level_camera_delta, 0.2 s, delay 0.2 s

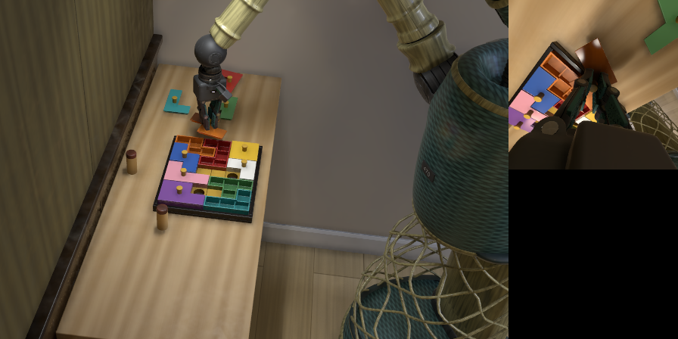R -45 1209 1607, 0 100 1, 91 -1 41, 11. Camera 1291, 5 65 76, 100 -7 0

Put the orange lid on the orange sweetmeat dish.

R469509443500472501489
